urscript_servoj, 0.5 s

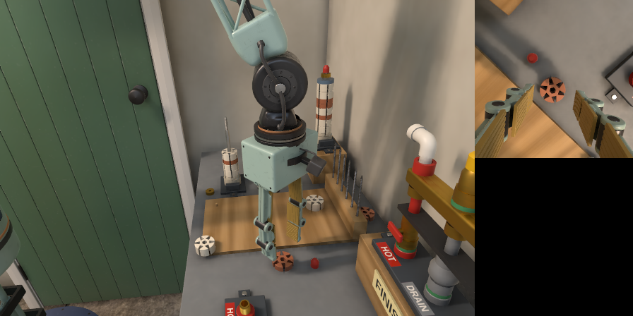R joints 7 56 100 1 23 45, 815 -91 76, 0 1 -100, -79 -62 0, 64. Torso joints 220. Base. Camera 737 -580 534, 0 89 -46, 100 -5 -9
servoj([0.1175, 0.9860, 1.7540, 0.0123, 0.4067, 0.7779])
rq_move(162)
set_torso([0.220])
set_base([0.000, 0.000, 0.0000])

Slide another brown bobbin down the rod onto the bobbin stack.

servoj([0.1125, 1.0045, 1.7507, -0.0121, 0.3873, 0.8053])
